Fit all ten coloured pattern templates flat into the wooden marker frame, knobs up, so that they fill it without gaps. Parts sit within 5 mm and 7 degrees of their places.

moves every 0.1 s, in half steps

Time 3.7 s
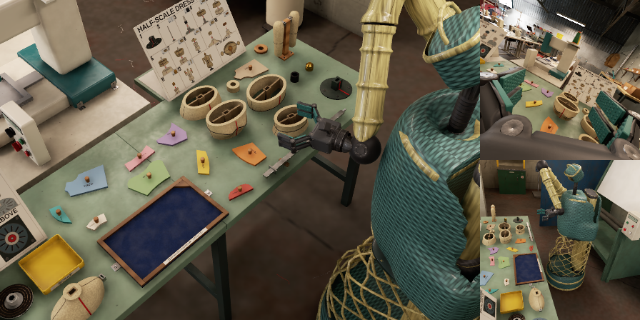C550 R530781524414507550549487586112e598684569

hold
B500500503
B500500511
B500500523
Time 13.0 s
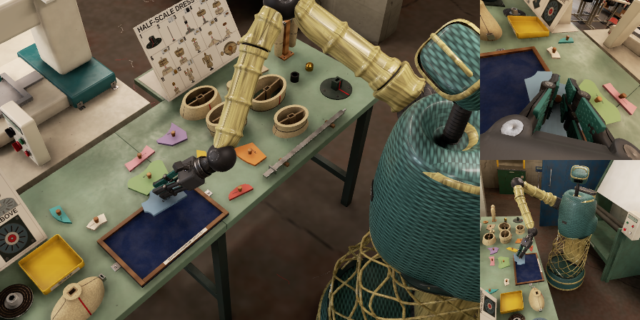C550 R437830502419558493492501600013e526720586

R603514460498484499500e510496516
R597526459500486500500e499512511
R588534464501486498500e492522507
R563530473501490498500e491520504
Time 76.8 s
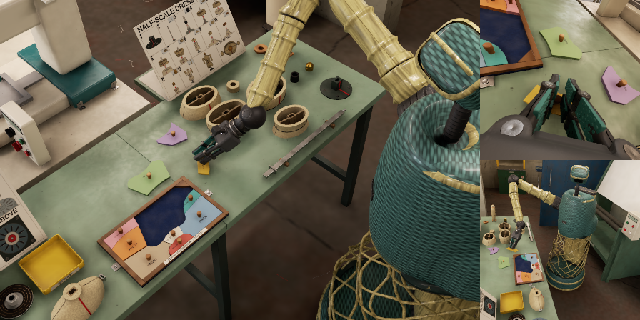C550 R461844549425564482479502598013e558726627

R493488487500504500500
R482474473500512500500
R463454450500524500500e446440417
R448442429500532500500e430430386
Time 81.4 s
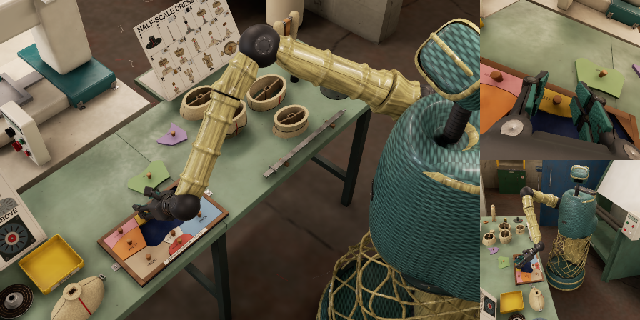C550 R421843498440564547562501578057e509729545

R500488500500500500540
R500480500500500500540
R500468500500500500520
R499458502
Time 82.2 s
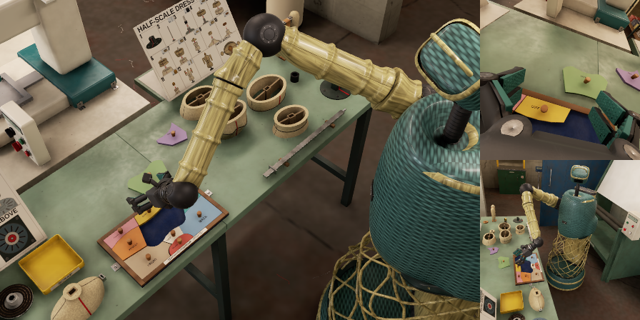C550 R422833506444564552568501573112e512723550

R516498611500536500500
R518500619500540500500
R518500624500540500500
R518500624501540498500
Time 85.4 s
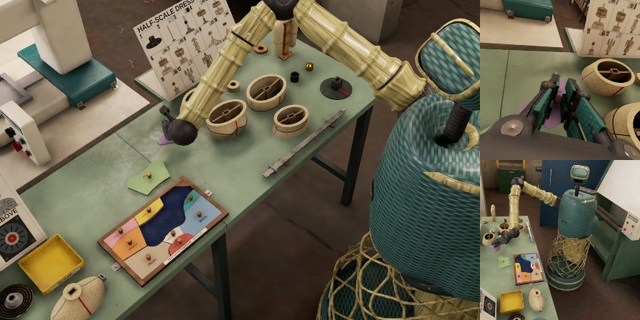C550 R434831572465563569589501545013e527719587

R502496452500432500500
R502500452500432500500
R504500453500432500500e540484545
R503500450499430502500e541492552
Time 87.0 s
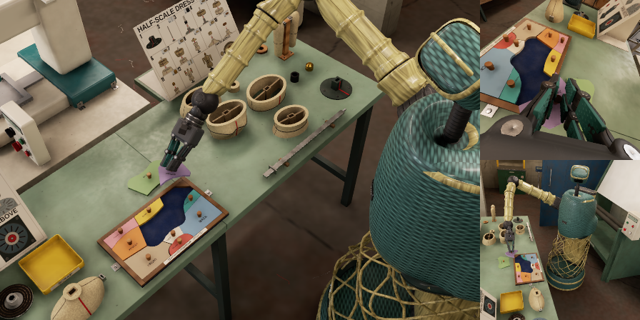C550 R439831528454562437419500559013e546726617

R506510452500430500500e457554487
R507518454500432500500
R507524454500434500500
R506528454500438500500
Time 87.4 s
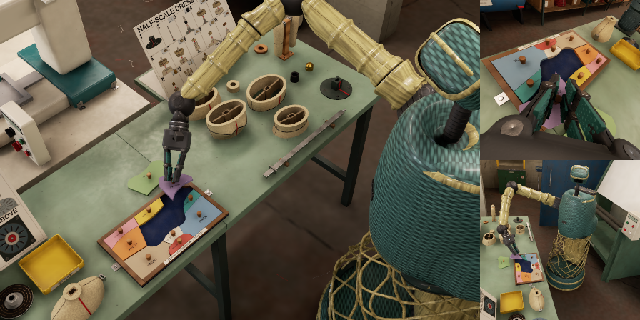C550 R441834518491563422401499511013e535737612

R505526460500444500500
R504520470500458500500
R505512482500474500500
R502504492
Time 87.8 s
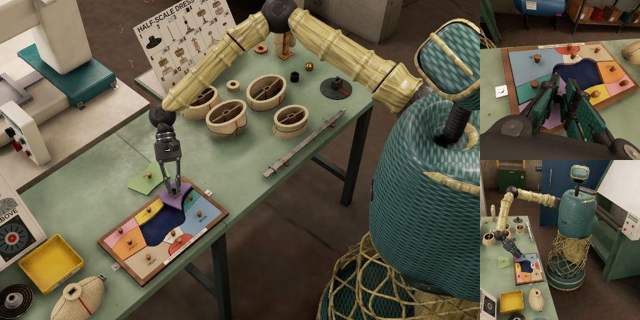C550 R442838512516563424402499479013e525744602

R500502496500498500500
hold
R500500500
hold
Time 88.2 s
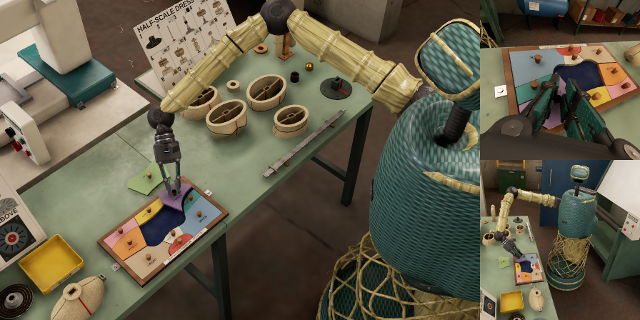C550 R442839511517563424403499478013e525744602

R504498500499500497500
R505498498499498497500
R504500497
R501502498501500498500
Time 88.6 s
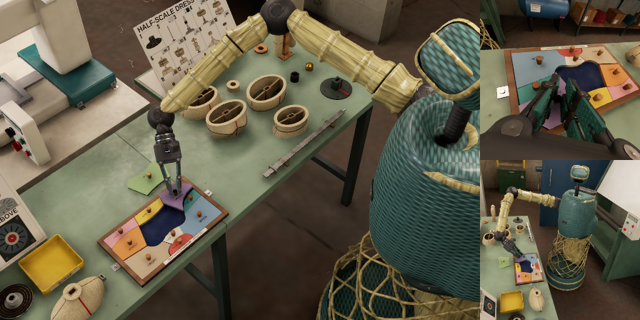C550 R442838511518562424403500477013e525745602

R500506500
R500510500
R500512500
R500510500e498512504
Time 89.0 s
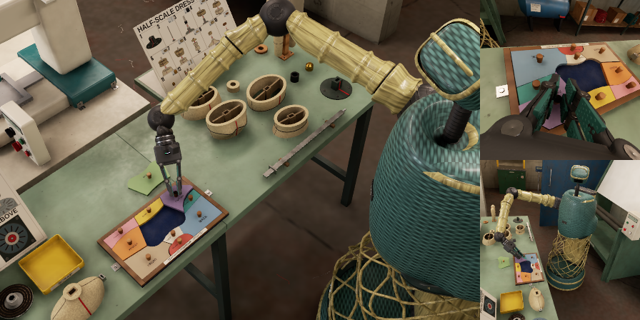C550 R442841511519562424403501477013e524746601

R502506501
R502504501
R502508501
R500512500
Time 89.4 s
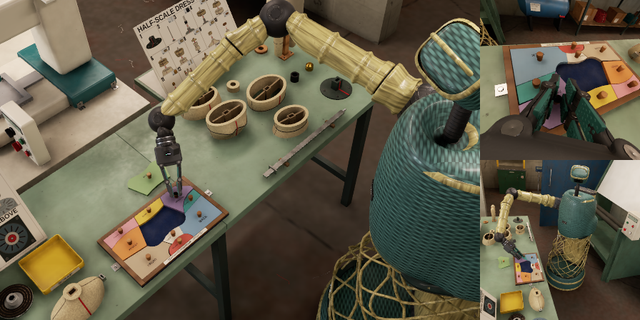C550 R442842511518562424403501477013e524747602

R500508500
R500500500
hold
hold
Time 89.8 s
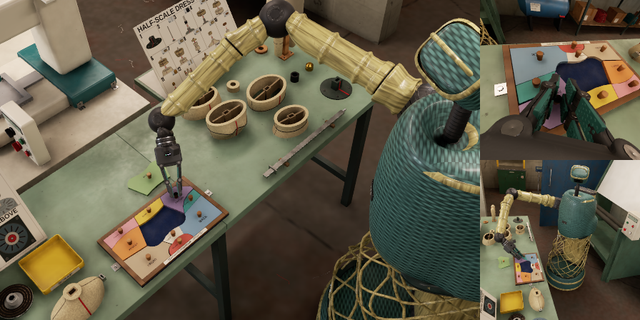C550 R442842511518562424403501477013e524747602

hold
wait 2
R500500500500500500526
hold
hold
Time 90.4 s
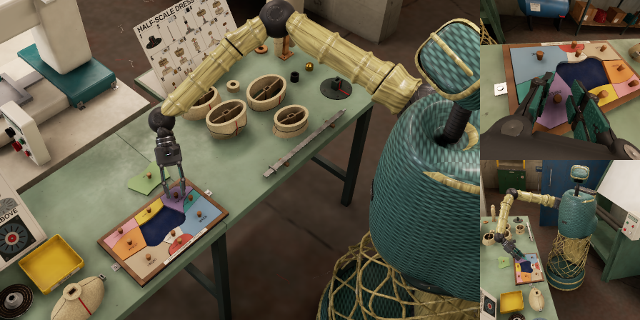C550 R442842511518562424403501477039e524747602

hold
R501496498
R501486498
R500474500
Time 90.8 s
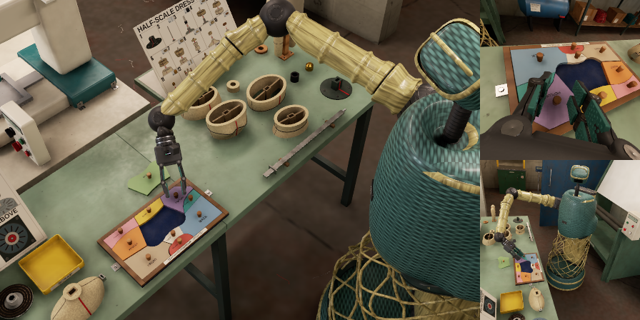C550 R442840511518562424403501477039e524747602

R500462500
R500464500
R501480498
hold
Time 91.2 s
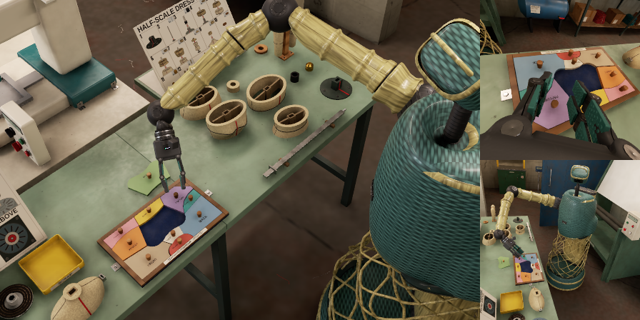C550 R443835511518562424403501477039e526742602

hold
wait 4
R501498498
hold
hold
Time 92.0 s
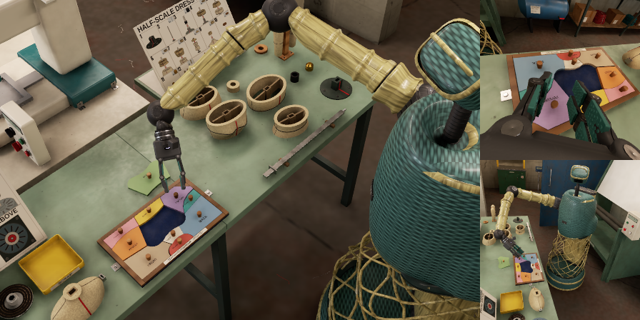C550 R443835511518562424403501477039e526742602

hold
R496486503500508500540
R491472504500518500540
R487464507502534501540
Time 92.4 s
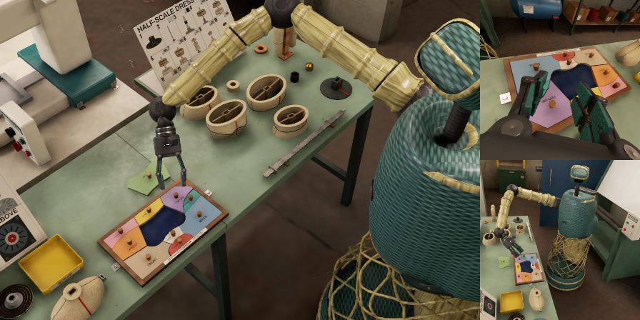C550 R441831512511562422401501487065e527740603

R484466510502548501540
R482476513500560500535e548458538
R481492515500566500500e544464533
R479498519500568500500
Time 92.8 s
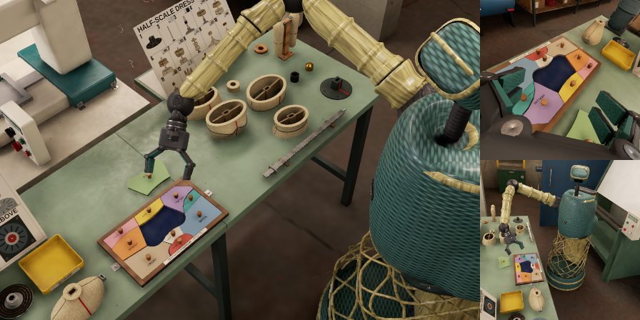C550 R437827515476563426405502531112e537731610

R478498516502568501500
R479498514502568501500
R479498514501568503500
R480500517501568503500
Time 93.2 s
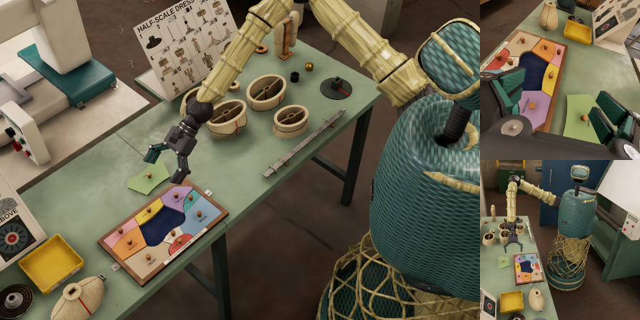C550 R432827518443563447432501574112e541721608

R480500517502568501500
R481500515502568501500
R483498516502568501500e474452413
R483500516503568499500e468452399
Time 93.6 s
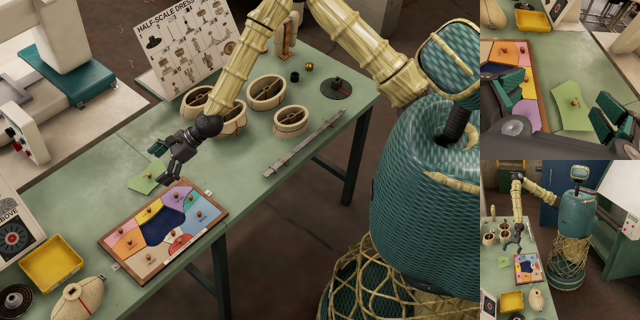C550 R428827522425563481477501597112e537712595

R482500513503568499500e463460392
R484502514502570501500e461470386
R485504517502570501500
R483506516503568499500
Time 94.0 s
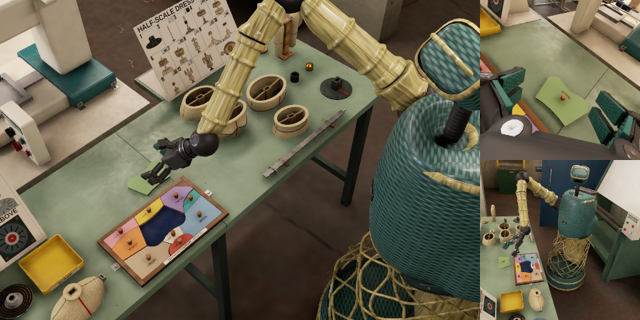C550 R425827527425563521527501596112e529706573

R484510514503568499500
R484520514503570499500
R486528515503570499500
R487532513503568499500
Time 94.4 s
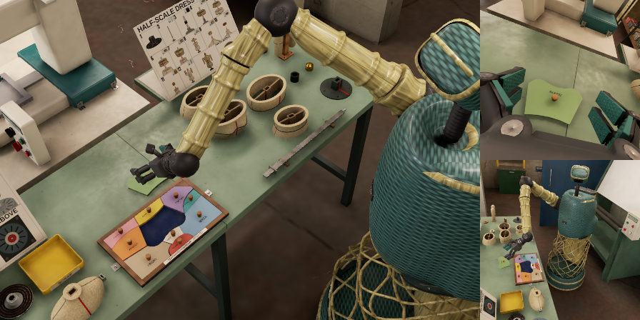C550 R421832531446563555571500570112e520712555

R487532512503566499500
R488532510503564499500
R490530511502558501500
R492524507502542501500
